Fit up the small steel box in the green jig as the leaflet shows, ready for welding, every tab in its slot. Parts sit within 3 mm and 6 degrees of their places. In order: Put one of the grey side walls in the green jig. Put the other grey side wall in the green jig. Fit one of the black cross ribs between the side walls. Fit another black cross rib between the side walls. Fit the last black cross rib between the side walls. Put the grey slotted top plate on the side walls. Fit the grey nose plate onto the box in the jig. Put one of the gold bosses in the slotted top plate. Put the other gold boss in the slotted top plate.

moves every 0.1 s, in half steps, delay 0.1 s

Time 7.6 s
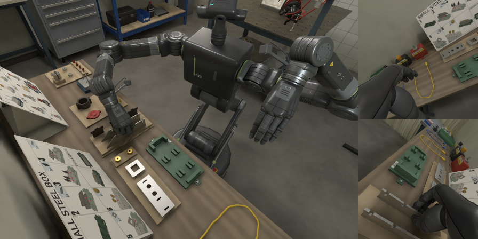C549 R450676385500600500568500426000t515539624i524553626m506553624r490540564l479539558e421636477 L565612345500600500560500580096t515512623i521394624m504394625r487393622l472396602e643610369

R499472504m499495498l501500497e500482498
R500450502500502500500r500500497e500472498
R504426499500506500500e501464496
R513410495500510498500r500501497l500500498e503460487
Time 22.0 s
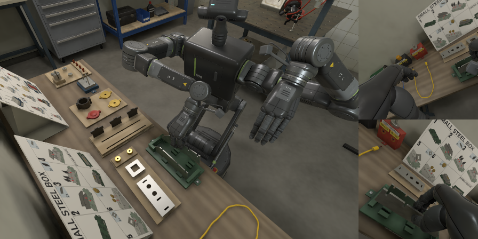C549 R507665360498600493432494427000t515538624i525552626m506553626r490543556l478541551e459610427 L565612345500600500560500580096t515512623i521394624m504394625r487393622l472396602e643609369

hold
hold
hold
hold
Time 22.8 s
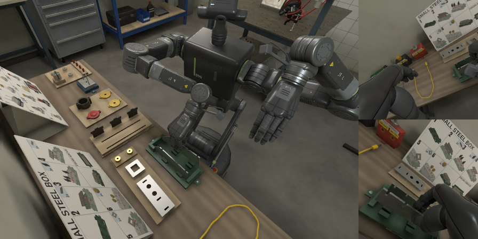C549 R507667360496600494431493428000t515538624i525552626m506553626r490543556l478541551e461613426 L565612345500600500560500580096t515512623i521394624m504394625r487393622l472396602e643609369

R501516506501508504500
R503512505500508502500
Rt501514495m499491495
R499500504
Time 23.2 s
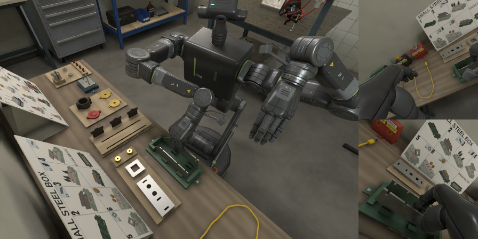C549 R508670361494600495428492431000t515538624i525552626m506553626r490543556l478541551e462616424 L565612345500600500560500580096t515512623i521394624m504394625r487393622l472396602e643609369

hold
hold
R499500502
R499504502500500498500
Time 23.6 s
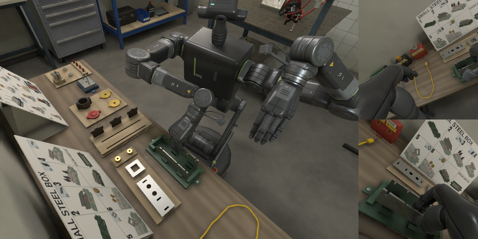C549 R507670361494600495428492431000t515538624i525552626m506553625r490543556l478541551e462616424 L565612345500600500560500580096t515512623i521394624m504394625r487393622l472396602e643609369

R497506503
R497506505
R496504507
R496502507500500502500
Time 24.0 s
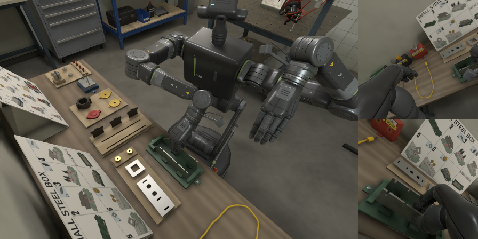C549 R507672361495600495428493431000t515538624i525552626m506553625r490543556l478541551e461618424 L565612345500600500560500580096t515512623i521394624m504394625r487393622l472396602e643609369

R499504504503500503500
R502508501505500505500
R504510499505500505500
R504506499e512516491
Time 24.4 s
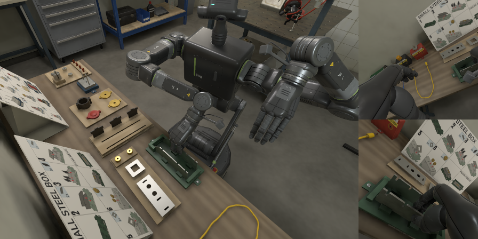C549 R507675361491600498428493431000t515538624i525552626m506553625r490543556l478541551e463618423 L565612345500600500560500580096t515512623i521394624m504394625r487393622l472396602e643609369

R502502501500500502500
hold
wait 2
Rt501507498i499496499m500496498
Rt501500500i500500501m500499500
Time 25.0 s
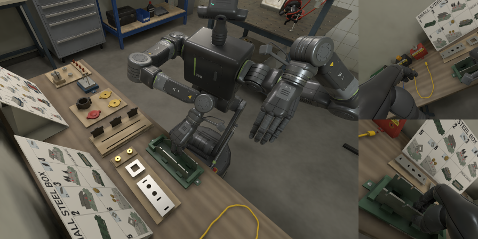C549 R507675361491600498428492431000t515538624i525552626m506553625r490543556l478541551e464620423 L565612345500600500560500580096t515512623i521394624m504394625r487393622l472396602e643609369

Rt500499500i500501500m500501500
Rt500498500i500502500m500502500
Ri500503499m500502499
Rt500498500m500503500
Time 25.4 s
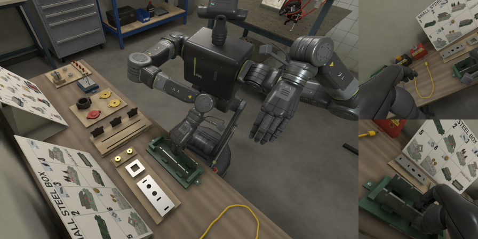C549 R507675361491600498428492431004t515536625i525555626m506555625r490543556l478541551e464620423 L565612345500600500560500580096t515512623i521394624m504394625r487393622l472396602e643609369

Rt500495500i500507500m500506500r500499502l500499501
Rt500497500i499506500r500498506l501498505
Ri499504500
Rr500499503l500499503
